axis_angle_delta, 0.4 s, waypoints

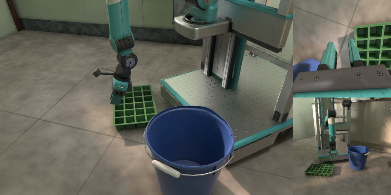R 623 -109 218, 38 -2 -93, -28 -95 -10, 27. Camera 818 696 803, -32 -75 -58, -91 42 -5

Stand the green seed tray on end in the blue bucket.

position: -0.4 -1.5 -10.2; rotation: -0.51 0.84 -0.15 25.7
